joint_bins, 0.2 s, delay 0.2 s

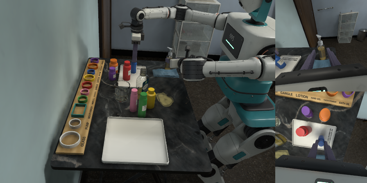R joints 88 37 -84 73 87 -94 -144, 565 -253 97, 1 0 -100, -1 -100 0, 25. L joints 84 -1 -116 103 -14 -28 -77, 339 -284 87, 19 -92 -35, -98 -20 0, 50. Torso joints 265. Base. Camera 610 980 710, -5 -82 -56, -100 2 7

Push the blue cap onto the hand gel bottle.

128 128 128 128 128 128 128 28 123 117 129 112 128 133 129 99 128 128 128 128
